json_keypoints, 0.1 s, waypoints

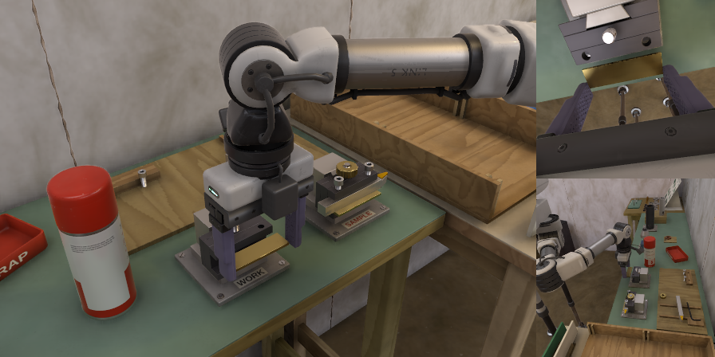R 609 -80 869, 1 1 -100, -19 -98 -1, 83. Base. Camera 291 246 1267, 57 -61 -55, -74 -67 -2
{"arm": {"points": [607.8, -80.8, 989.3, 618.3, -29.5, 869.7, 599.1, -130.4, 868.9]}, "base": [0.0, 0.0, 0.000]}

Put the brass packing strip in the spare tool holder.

{"arm": {"points": [607.8, -80.0, 975.3, 617.3, -34.3, 855.4, 600.1, -125.5, 855.2]}, "base": [-0.1, -0.1, 0.000]}
